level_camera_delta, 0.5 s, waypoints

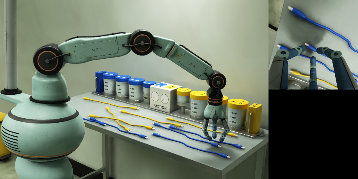R 349 633 1507, 3 100 -3, -75 5 66, 32, tips 0 -33 147, 17 9 146, -17 9 146. Base. Camera 676, 0 27 96, 100 0 0

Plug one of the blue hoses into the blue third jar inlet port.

R499521500501500501500t500500500i500500500m500500500 B500500500
